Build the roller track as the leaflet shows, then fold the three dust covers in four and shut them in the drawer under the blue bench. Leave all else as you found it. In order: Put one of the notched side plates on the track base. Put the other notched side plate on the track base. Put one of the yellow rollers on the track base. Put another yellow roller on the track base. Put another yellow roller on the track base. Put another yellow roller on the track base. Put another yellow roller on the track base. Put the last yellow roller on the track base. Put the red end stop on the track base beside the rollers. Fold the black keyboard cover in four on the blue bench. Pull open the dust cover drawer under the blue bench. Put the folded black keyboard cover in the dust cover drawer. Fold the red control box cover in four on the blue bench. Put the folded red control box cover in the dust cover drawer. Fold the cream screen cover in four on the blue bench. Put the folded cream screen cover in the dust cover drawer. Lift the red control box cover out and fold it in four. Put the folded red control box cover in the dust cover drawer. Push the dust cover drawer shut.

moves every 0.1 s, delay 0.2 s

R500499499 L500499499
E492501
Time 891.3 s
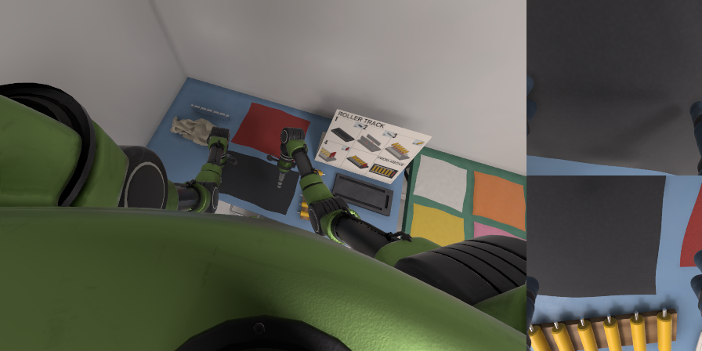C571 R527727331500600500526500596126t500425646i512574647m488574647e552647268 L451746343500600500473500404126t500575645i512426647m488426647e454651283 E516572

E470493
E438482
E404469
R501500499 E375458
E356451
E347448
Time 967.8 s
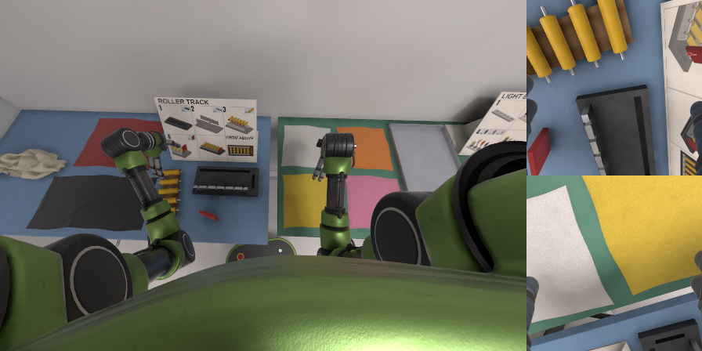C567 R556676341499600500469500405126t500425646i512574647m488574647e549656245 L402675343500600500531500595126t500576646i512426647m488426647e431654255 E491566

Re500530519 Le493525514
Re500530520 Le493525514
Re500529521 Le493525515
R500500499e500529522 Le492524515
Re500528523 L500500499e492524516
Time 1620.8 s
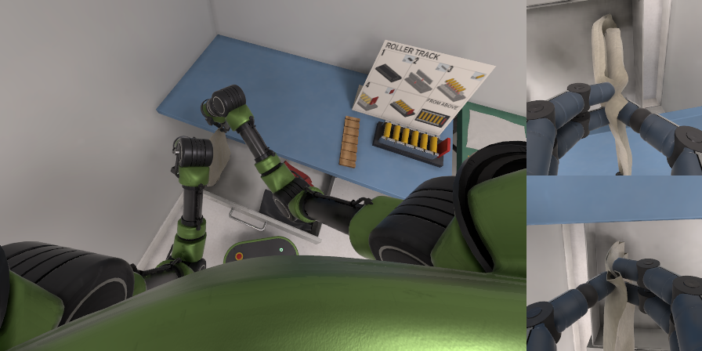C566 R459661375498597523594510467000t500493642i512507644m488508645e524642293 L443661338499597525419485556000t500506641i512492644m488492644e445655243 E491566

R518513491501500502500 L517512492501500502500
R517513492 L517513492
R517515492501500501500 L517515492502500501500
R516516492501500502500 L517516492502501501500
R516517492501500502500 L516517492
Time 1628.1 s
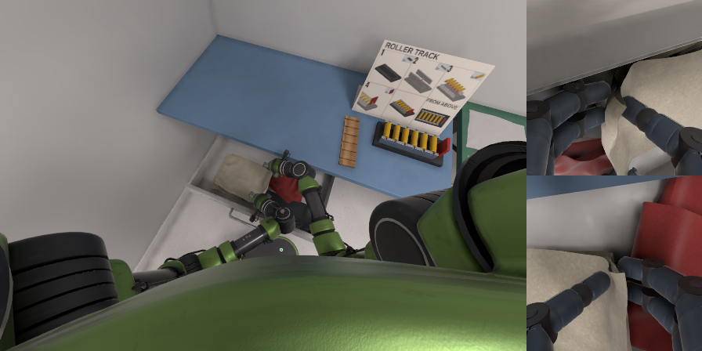C566 R511714350479591535590532469011t500486645i512514646m488513646e555654242 L495714312482590539425462554012t500515644i512486645m488486646e446654237 E491566

R502498498 L502498498m500497500
R502498498t500496500i500503500m500504500 L502499497t500503500i500497500m500496500
R503498498t500496500i500504500m500504500 L502499498i500497500
Rm500504500 L502499498t500503500i500497500m500497500
R502498498 L502499498
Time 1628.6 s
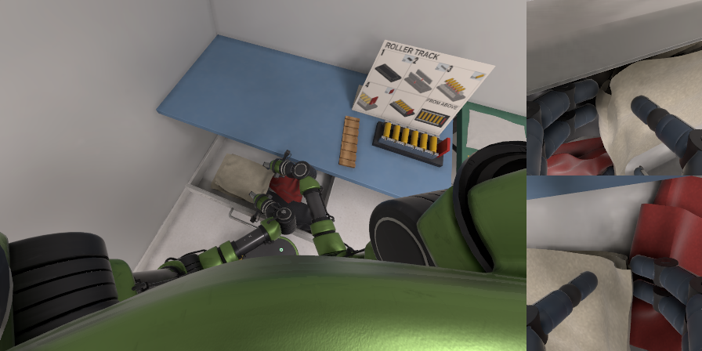C566 R512713350479591535590532469028t500477645i512522646m488522646e555654241 L496713312482590539425462553029t500523646i512478647m488478647e446654237 E491566

L502499498
R501499499
hold
hold
hold
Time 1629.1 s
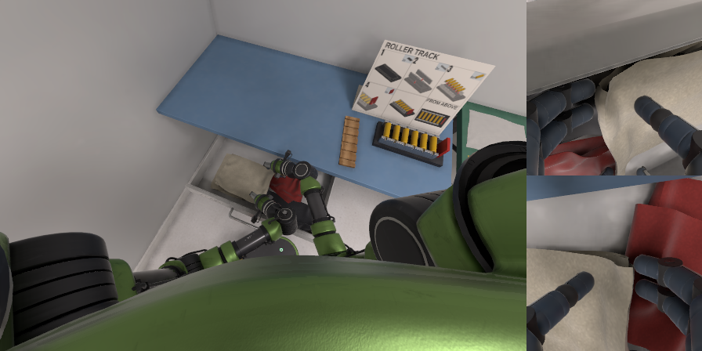C566 R513713349479591535590532469034t500474645i512525647m488525646e555654241 L497713311482590539425462554033t500526646i512476647m488475647e447654238 E491566

hold
R500495499 L500495499
R501490498t500499500i500501500 L500490499i500499500m500499500
R501486498 L501486499
R501485498 L501485499
R501484499 L502485499
R501484499m500501500 L502484500t500501500
R501483499 L502484500t500501499
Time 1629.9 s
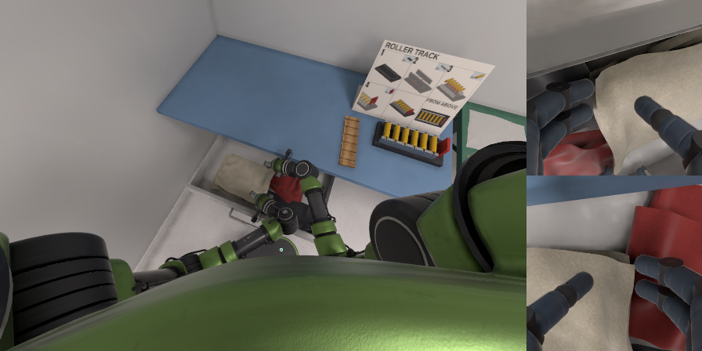C566 R513710349479591535590532469035t500473646i512526647m488525646e555654240 L497710311482590539425462554034t500526646i512475647m488475647e446654237 E491566

R501482498 L501482500
R501479498500500499500 L501479499
R501476498 L501476499500500499500
R501472498499500498500 L502472498500500498500
R501469499499500498500 L502469498
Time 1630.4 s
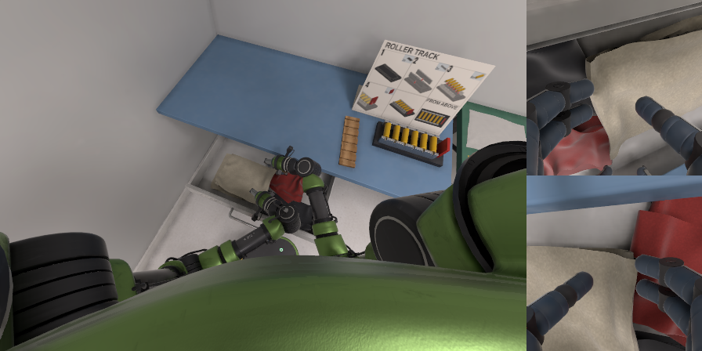C566 R514703349479591535590532469036t500473646i512526647m488526646e555654239 L498703311482590539425462554035t500527645i512475647m488474647e446654237 E491566

R502467499498500498500 L501467498499500498500
R502466499498500498500 L501467499499500498500
R502466498498500498500 L501466499499500497500
R501467498499500497500 L502466499
R501467498499500497500 L502466499499500497500
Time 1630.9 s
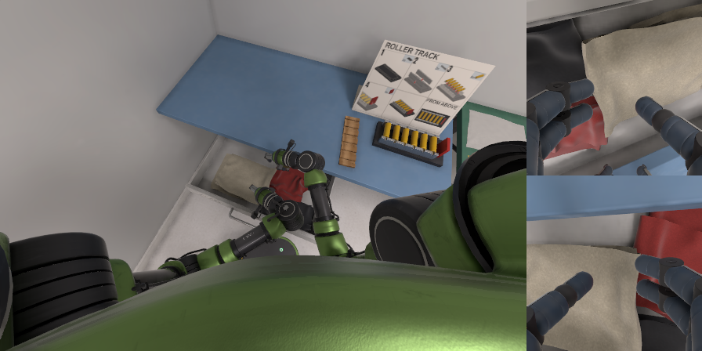C566 R515692349481592533590530469036t500473646i512526647m488526646e555654240 L498692311484591538424464554035t500527645i512475647m488474647e446654237 E491566

R501468498 L502468498
R501476499499500498500 L501477498
hold
hold
hold
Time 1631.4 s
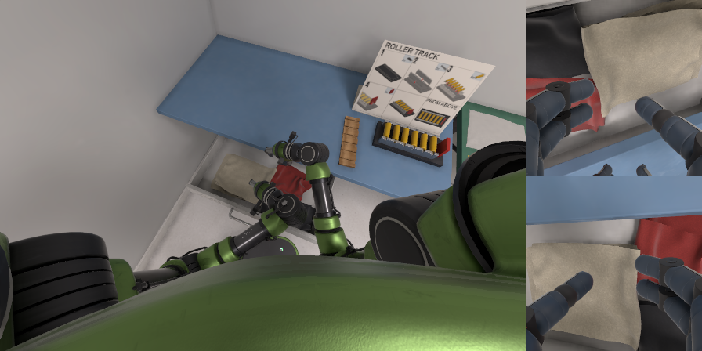C566 R515680348484593532591526468036t500473646i512526647m488526646e555654243 L499679311487592537423467554035t500527645i512475647m488474647e448654238 E491566

hold
R509500495499498499500t500496500i500504500m500504500
R518502492499497497500
R526504490498496496500t500491500i500509500m500508500
R528505489498496495500t500496500i500504500m500503500 L500499499
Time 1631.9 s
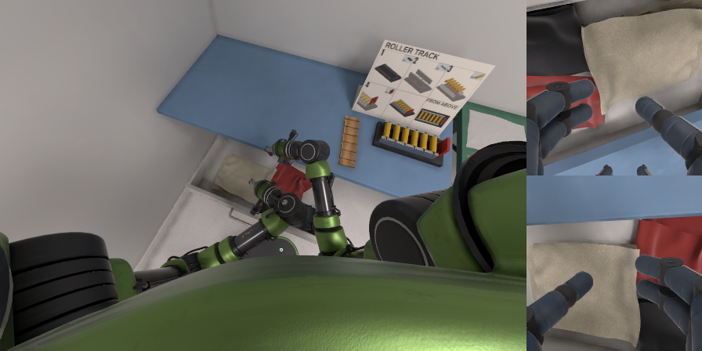C566 R516679348485594531592525469037t500472646i512526647m488527647e555654243 L499678311487592537423467554035t500527645i512475647m488474647e448654238 E491566

R529504488498496495500t500491500i500509500m500509500
R529504488498496495500t500497500i500504500m500504500
R530504488498496495500t500490500i500510500m500511500
R530505488498496495500t500497500i500504500m500504500
R530505488498496495500t500490500i500510500m500510500
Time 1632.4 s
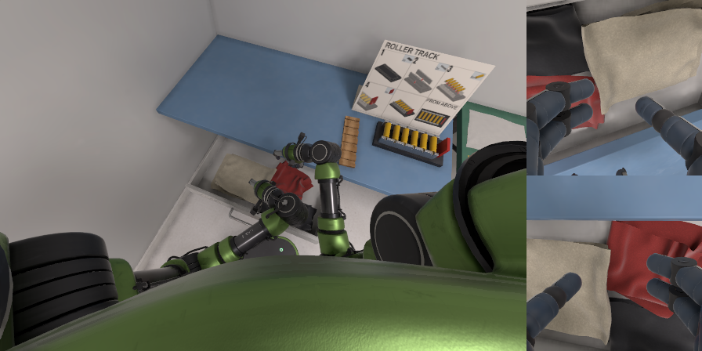C566 R526680344489595528594519473057t500462646i512536647m488536647e554654241 L499678311487592537423467554035t500527645i512475647m488474647e448654238 E491566

R529505488498496495500t500496500i500504500m500504500
R529504489498496494500t500489500i500511500m500511500
R528504489499496495500
R520503492499497496500
hold
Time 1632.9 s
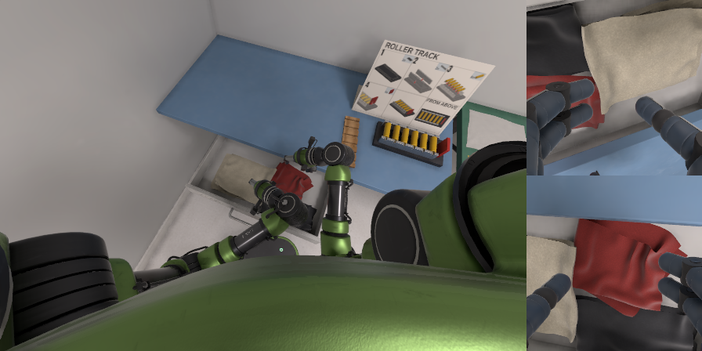C566 R538682340493596525597513478077t500452646i512546647m488546647e552654239 L499678311487592537423467554035t500527645i512475647m488474647e448654238 E491566

R504500497
hold
hold
hold
R499503500500502499500t500502500i500499500m500498500
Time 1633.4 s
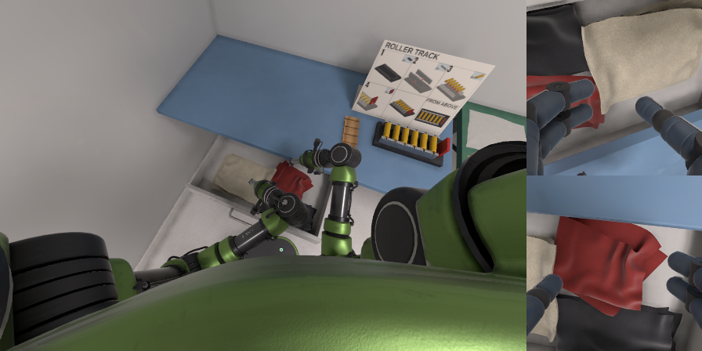C566 R543683338496597524598509480089t500446646i512552647m488553647e551653238 L499678311487592537423467554035t500527645i512475647m488474647e448654238 E491566

R498507500500505498500t500509500i500493500m500493500
R498511501500508497500t500504500i500496500m500495500
R497512501500509497500t500504500i500495500m500495500
R497513501500509497500t500503500
R496513501501509497500t500512499i500491500m500492500
R497513501501509497500t500504500i500495500m500495500
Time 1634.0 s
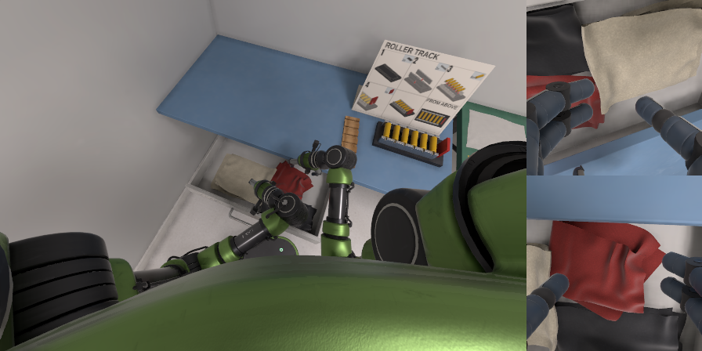C566 R543687338500597524596506473078t500452646i512547647m488547647e551653237 L499678311487592537423467554035t500527645i512475647m488474647e448654238 E491566

R497512500501509497500t500505500i500495500m500495500
R497512500500509497500t500514498i500488499m500487499
R496513500500509498500t500504500i500495500m500495500
R497513501500509498500t500503500i500497500m500497500
R497513501501509497500m500500501
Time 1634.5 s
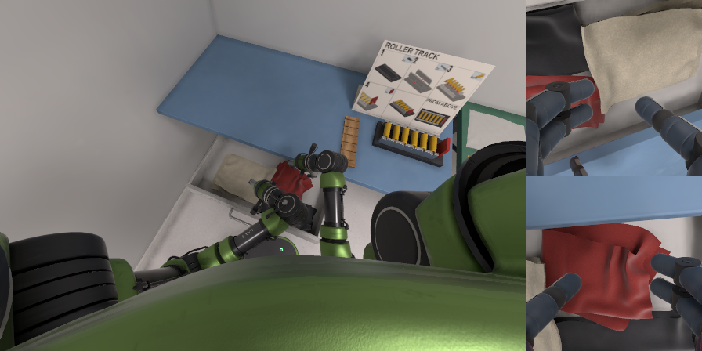C566 R542692339507597524592503461052t500466645i512536646m488535646e553653234 L499678311487592537423467554035t500527645i512475647m488474647e448654238 E491566

R497512501501509497500i500498500m500499500
R496513501501509497500t500503500i500496500m500496500
R497512501500509497500t500504500i500497500
R497512501500509497500t500511498i500492499m500491499
R498512500t500502500i500498500m500498500
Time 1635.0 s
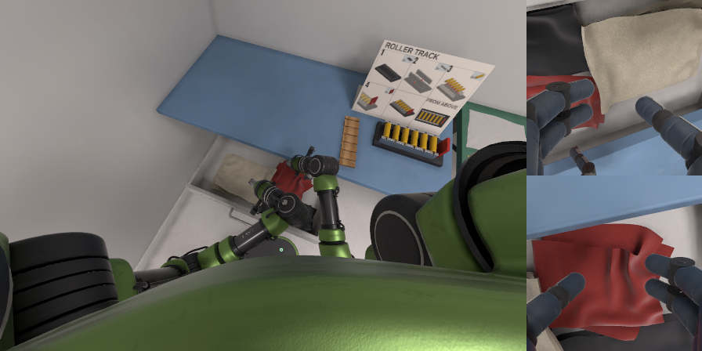C566 R541697340513596523587500450049t500467645i512533647m488533647e554652233 L499678311487592537423467554035t500527645i512475647m488474647e448654238 E491566

R498512500t500509498i500492498m500492498
R499512499t500499501i500498500m500499500
R500512499t500503500i500497500m500497500
R500511499t500498501i500499501m500500501
R500512499t500504500i500498500m500497500
